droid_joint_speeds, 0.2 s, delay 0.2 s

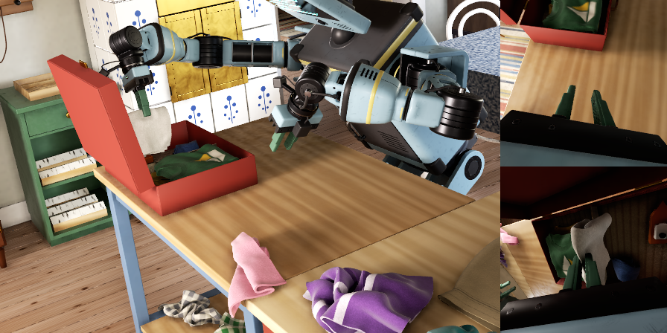R joints 133 30 -73 51 103 -99 26, 673 -236 201, 5 41 -91, 2 -91 -41, 8. L joints 133 62 -80 110 115 -72 -44, 509 207 177, 14 -57 -81, -98 1 -17, 30. Torso joints 278. Base. Camera 1332 1605 791, -43 -82 -38, -86 50 -11

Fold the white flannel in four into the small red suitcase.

[0.08, -0.33, -0.19, 0.03, -0.03, 0.13, 0.35, 0.96, -0.01, 0.00, 0.00, 0.01, -0.01, 0.01, 0.00, 0.73, 0.004, 0.000, 0.000, 0.00]
